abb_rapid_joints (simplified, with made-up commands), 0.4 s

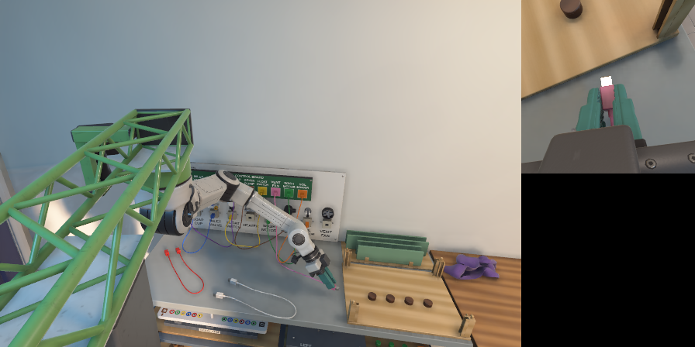R joints 14 78 121 84 -95 -22 23, 518 -511 60, -25 -55 -79, -91 42 0, 15. Torso joints 538. Base. Camera -387 -212 930, 91 -4 -42, -4 -100 0
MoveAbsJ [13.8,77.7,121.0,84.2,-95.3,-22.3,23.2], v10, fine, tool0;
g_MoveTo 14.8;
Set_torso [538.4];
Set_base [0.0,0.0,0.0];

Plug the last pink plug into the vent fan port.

MoveAbsJ [21.0,89.5,124.5,87.5,-82.0,-26.6,-18.8], v150, fine, tool0;
g_MoveTo 0.0;
Set_torso [535.4];
Set_base [0.2,0.0,0.0];
